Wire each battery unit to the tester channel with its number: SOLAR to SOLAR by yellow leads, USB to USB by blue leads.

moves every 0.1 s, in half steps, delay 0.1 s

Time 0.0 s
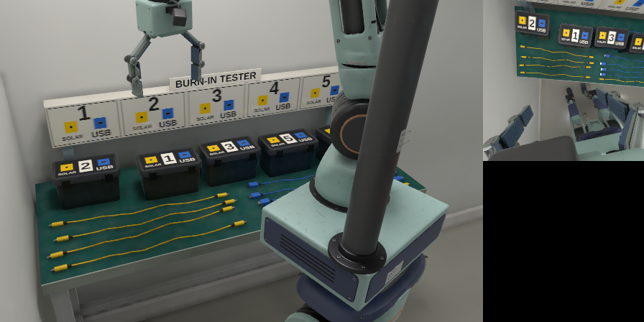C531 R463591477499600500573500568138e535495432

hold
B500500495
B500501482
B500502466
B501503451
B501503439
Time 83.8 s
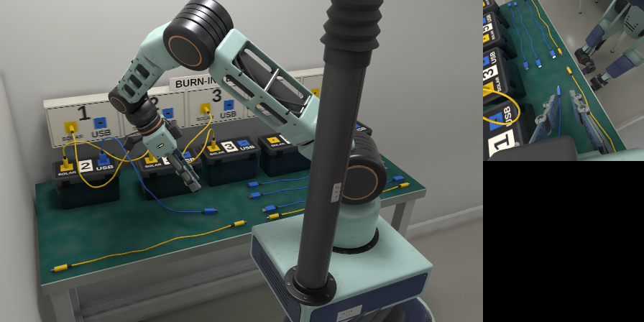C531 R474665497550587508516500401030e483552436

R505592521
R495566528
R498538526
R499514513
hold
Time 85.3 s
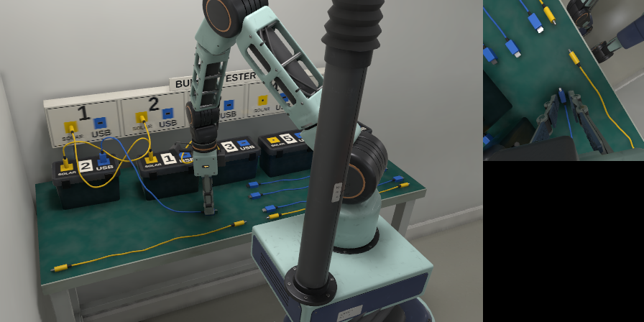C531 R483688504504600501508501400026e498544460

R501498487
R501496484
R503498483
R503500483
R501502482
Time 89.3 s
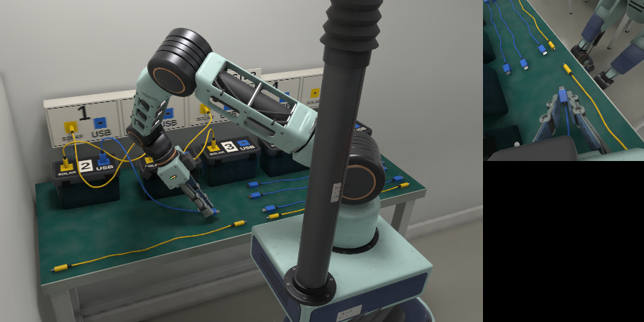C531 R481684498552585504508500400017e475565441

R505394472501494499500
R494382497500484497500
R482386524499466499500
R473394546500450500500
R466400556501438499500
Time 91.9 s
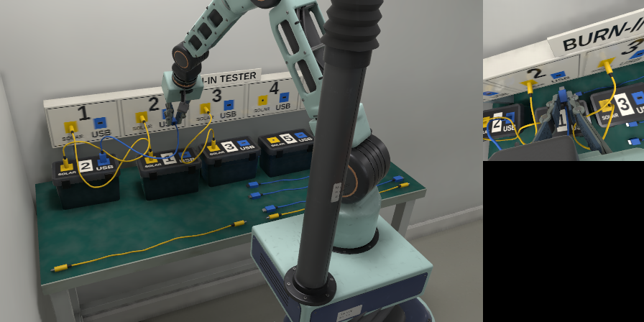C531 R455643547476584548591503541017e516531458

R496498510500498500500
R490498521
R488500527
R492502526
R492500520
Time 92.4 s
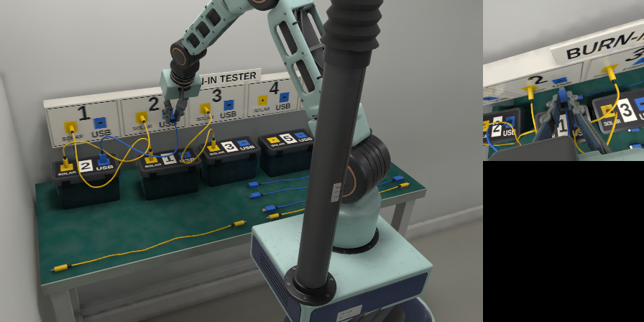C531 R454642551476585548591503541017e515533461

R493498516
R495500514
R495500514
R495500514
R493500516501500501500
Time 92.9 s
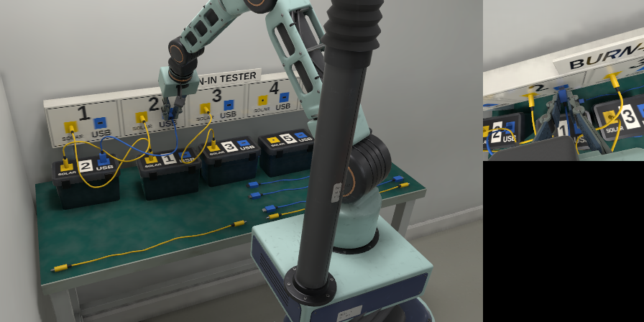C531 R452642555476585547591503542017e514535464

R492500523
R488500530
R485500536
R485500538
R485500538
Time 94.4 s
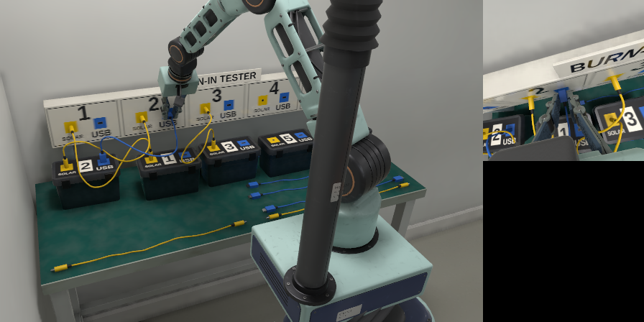C531 R451642556476584548591503541023e514536465

hold
R501496499
R512476484
R531456471499500501500
R564456462490508504500
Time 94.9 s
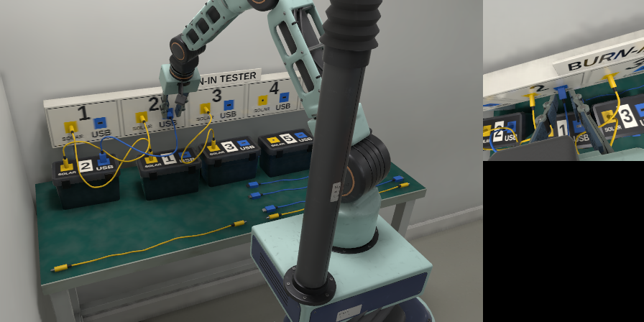C531 R453639553475584548591503541030e516534463

R593470462476518508500
R601482467462528513500
R596492473452536518497
R590500479448538519500
R590502479447540521500
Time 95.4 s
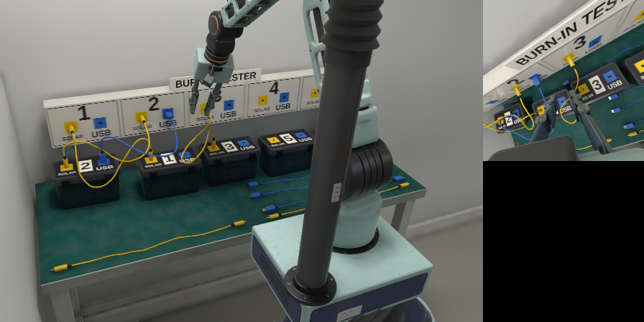C531 R477633545474593528596522516027e534525460

R592504480448540522500
R587504481449538521500
R592506483447540521500
R592506483447540521500
R593510481449540521500
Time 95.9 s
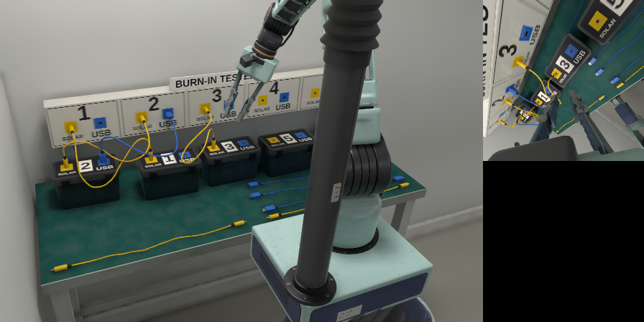C531 R502634540460592495587536467027e545527468

R592516480449540521500
R587526481449538521500
R585538481448538519500
R577552483448538519500
R563568486451538519500
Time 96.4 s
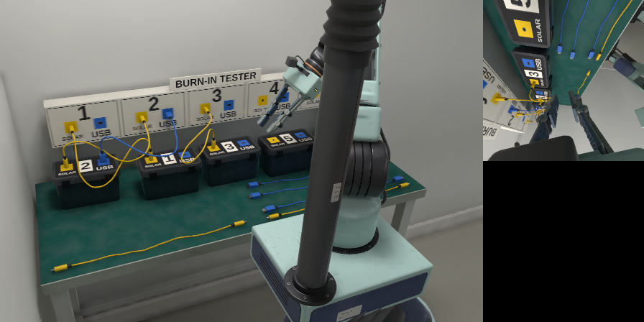C531 R526641535438574473560523424027e558536482

R545590491455536518500
R525606494461530515500
R506616494475518509500
R493622493490508504500
R477606492
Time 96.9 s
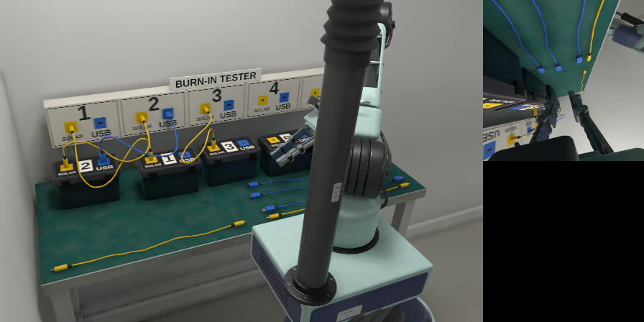C531 R534665533422554469537500407027e571560501

R469590486
R464566488
R469542489
R480520492
R494506497
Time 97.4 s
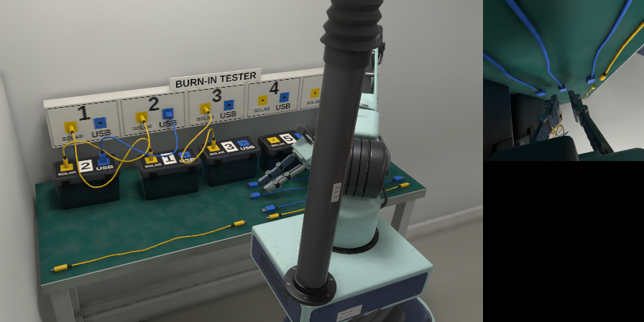C531 R526687530422554469536500407027e571574508

hold
hold
R493506499499500499500
R486516495499498499500
R480520492
R480520492
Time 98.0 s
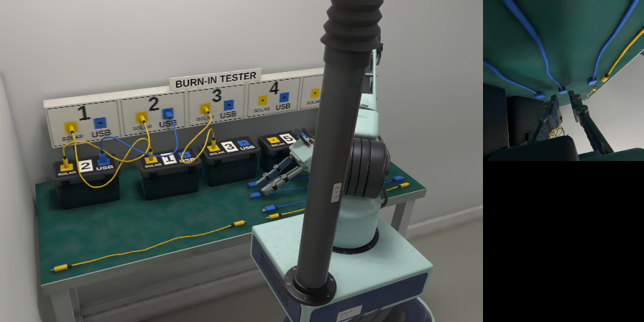C531 R525689529422554469537500407027e570575509

R483516492
R489512495
R494506497
hold
hold
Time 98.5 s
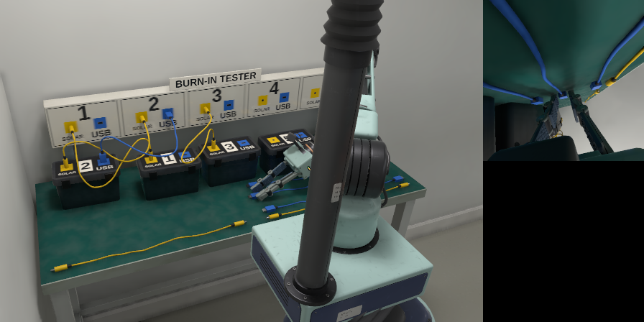C531 R521692528422554469537500407027e568577510

R497502500499498499473
hold
hold
hold
hold
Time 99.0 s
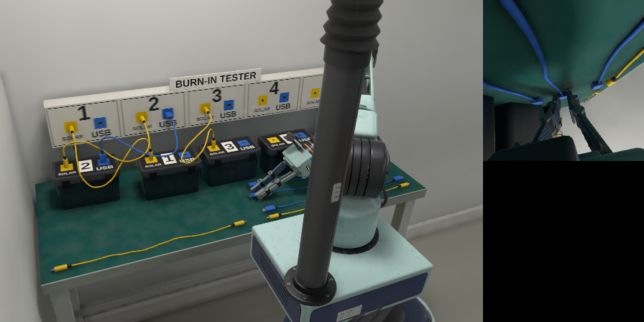C531 R521692528423555468538499407017e568577510

hold
hold
hold
R500472494
R496438490
R493404487
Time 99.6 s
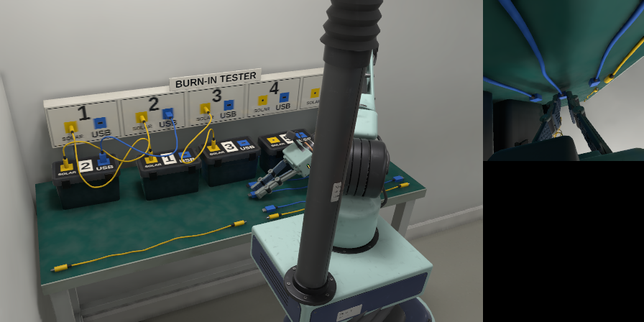C531 R520688527423555468537499407017e568575509

R488388483500500500500
R478382479
R467382474500498500500
R448388467507492493500
R436400463517488483500
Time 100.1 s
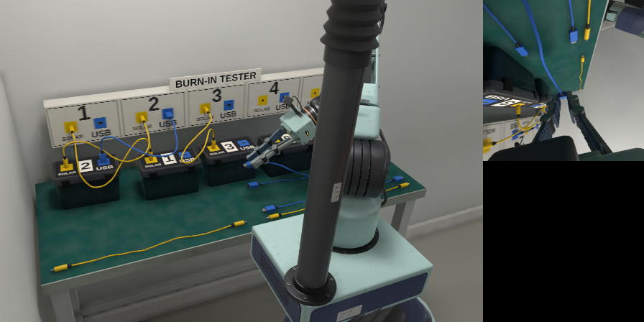C531 R515658522424557469538500407017e563549495

R424416458529480470500
R424436458536472460500
R421450460539468454500
R419460460539468454500
R417466459539466454500
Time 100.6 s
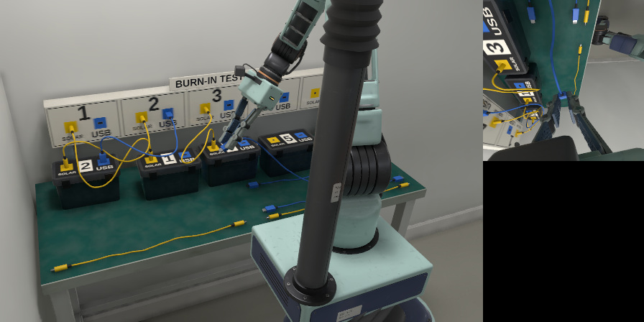C531 R494639510454586477560511420017e547525464

R421470460537464455500
R420474462535460456500
R419476460533458457500
R417482462533456460500
R422494463532452464500
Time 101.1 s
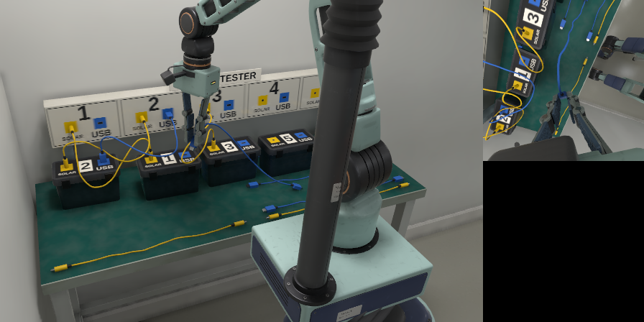C531 R474632500494600498585504447017e535521448

R450528477531446471500
R483560497531442477500
R516572524530440490500
R530568543528440499500
R532556559527444509500
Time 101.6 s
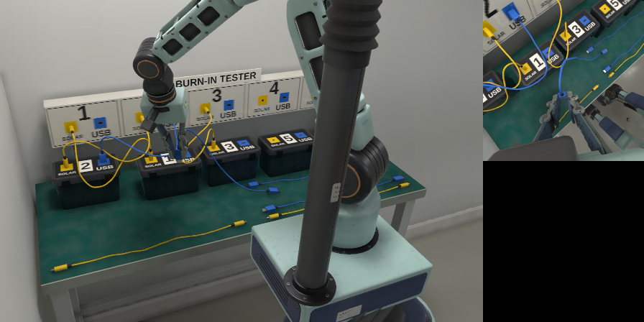C531 R464643498508594534600491500017e522525446

R522546569527448515500
R511542583521460515500e484506502
R499536599513476512500
R491530610507488507500
R489518603503496503500
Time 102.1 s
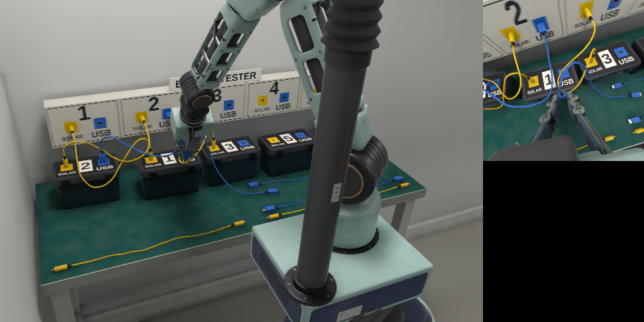C531 R467655520483585550594498535017e520526447

R492510581
R493506560
R498502534
R500498514
hold
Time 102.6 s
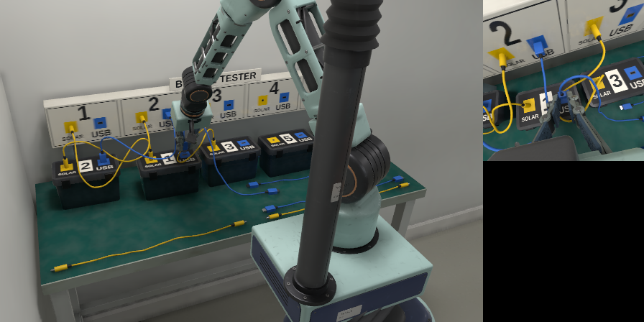C531 R464657536482585550593499535017e516532459

hold
hold
R501508501504500501500
R501514501506500503500
R499514499
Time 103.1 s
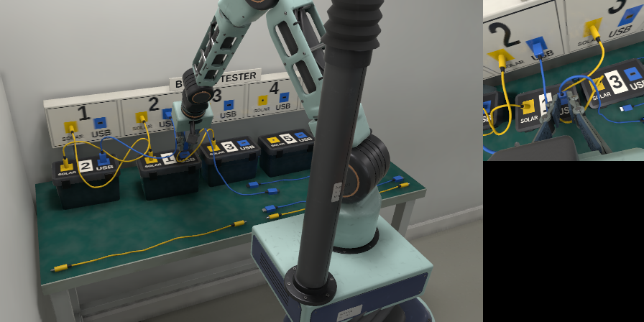C531 R464658536481584552593499536017e514532457

R500510500
R501512501
R500514500
R501514499
R503518500
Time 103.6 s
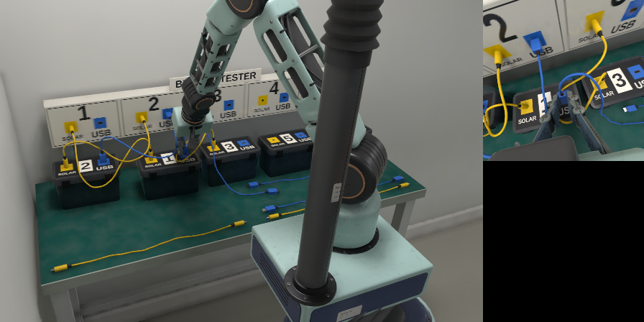C531 R464661536480583552593500536017e507534453

R503524500
R503526500
R503530500
R503530500
R501532501
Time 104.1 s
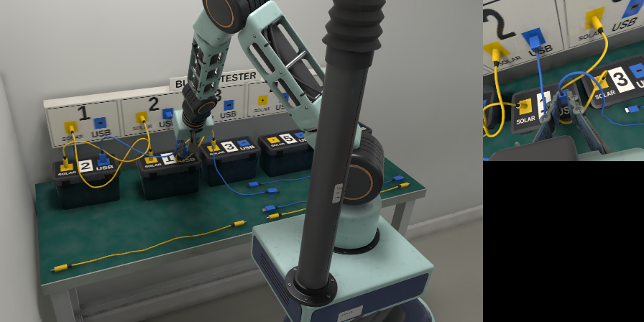C531 R464662536480582553593500536017e499538446

R501530501
R501520501
R501508501
R501502501
R501498501
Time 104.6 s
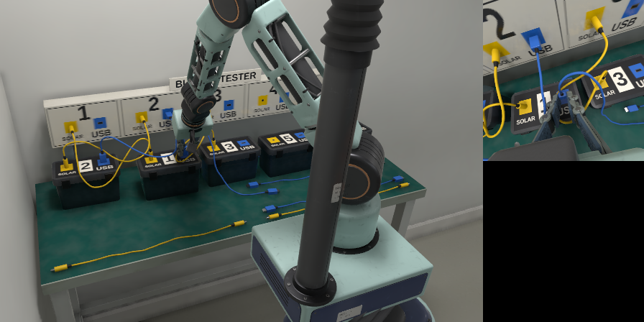C531 R464662536481583553594499535017e501537449

R501496501
hold
hold
R503496500501500499513
hold
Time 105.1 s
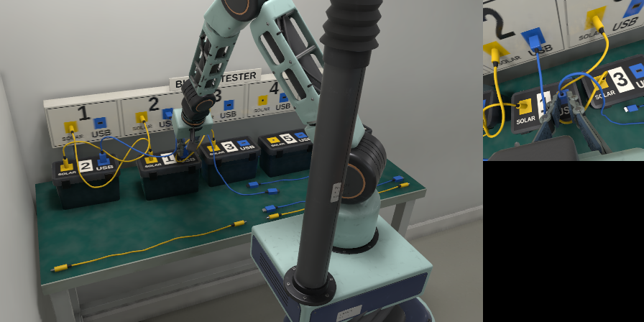C531 R464662536481583552593499536017e506535453

hold
hold
R499498496
R508478477
R519458454
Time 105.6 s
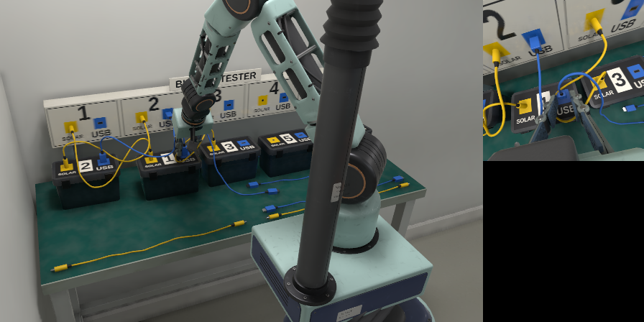C531 R465661535481583552593499536030e506535453

R526456439491500497500
R528464430481500493500
R531472430477500492500
R526480427476500493500
R517488439480500495500
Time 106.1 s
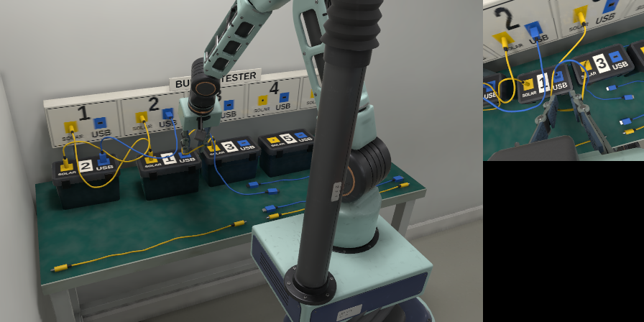C531 R472651521484588544593499535030e527524451

R509492467
R501500487
hold
hold
hold
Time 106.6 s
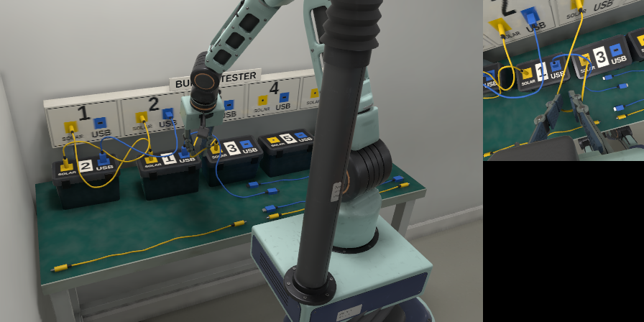C531 R474650514486592537593499536028e532522450

hold
R500498506
R503496517
R505496521
R505496521
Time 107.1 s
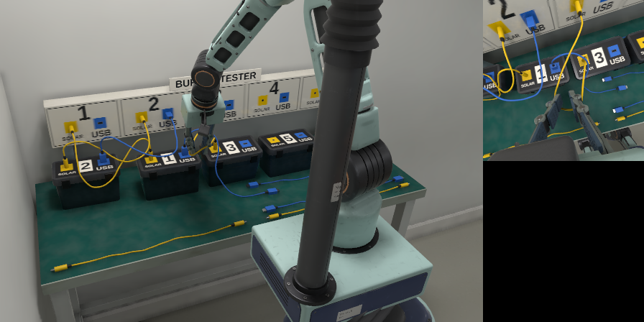C531 R475649516486592537593499536028e532523451

R505496521
R505494521
R505494521
R506494523
R505496527
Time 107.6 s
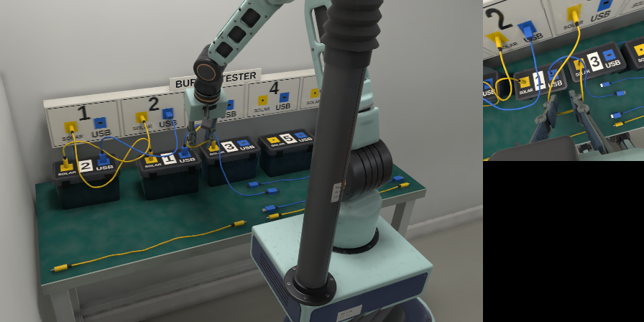C531 R476648521486592536593500536030e533523454

R503496525
R503498514
hold
hold
hold
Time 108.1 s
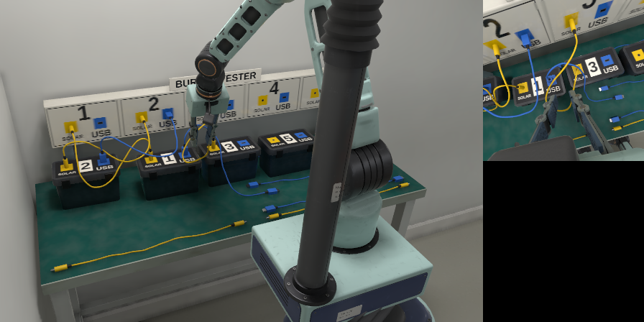C531 R477647526487592537593499536030e534524456

hold
hold
hold
hold
hold
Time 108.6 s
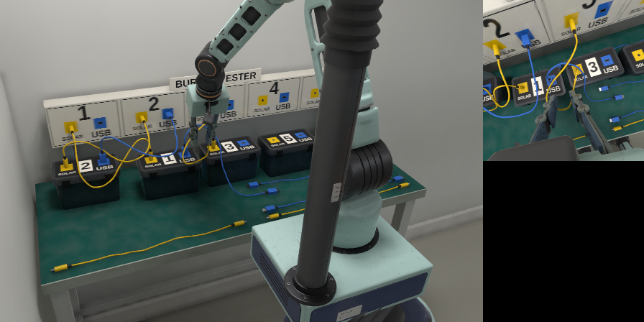C531 R477647526487592537593499536030e534524456

hold
hold
R500484500
R501468499
R501460496
R501462496
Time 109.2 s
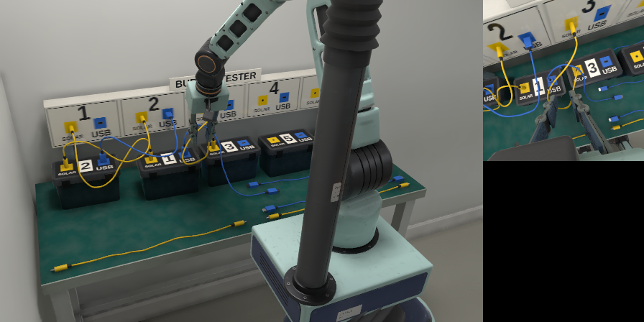C531 R477645526487592537593499536030e535523454

R501462496
R503464497
R501478499
hold
hold
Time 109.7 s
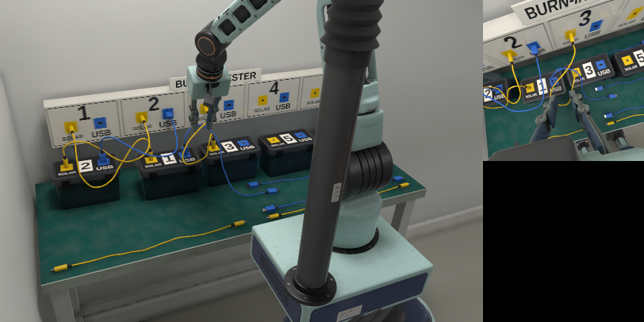C531 R477635525487592537593499536030e539521449

hold
R531500502501512499497
R561500503503528497500
R572500503504544499500
R569502503506558497500
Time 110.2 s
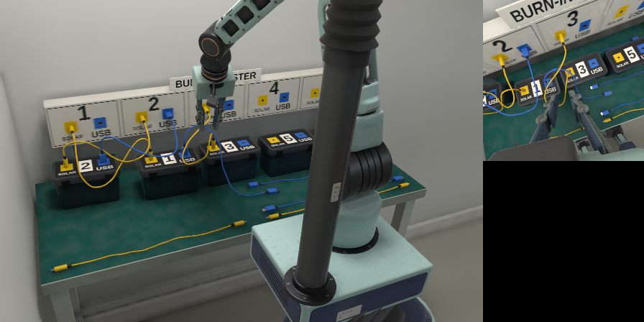C531 R484635525491592539597498526027e540520447

R567506503507564496500
R565506504507568496500
R565510504507568496500
R565516504507568496500
R561524506507566496500
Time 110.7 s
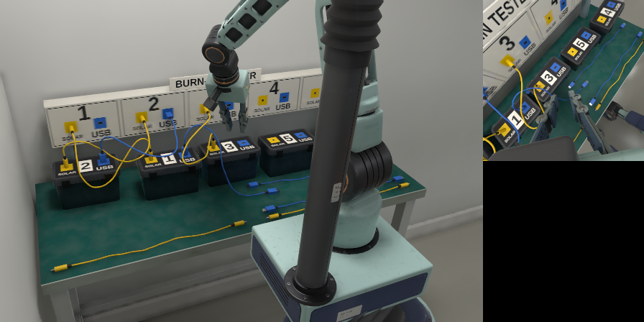C531 R502636526517589541595496468027e537520447

R558532506507566496500
R550544506507566496500
R541554503508566497500
R526566505508566497500
R516580504506562497500
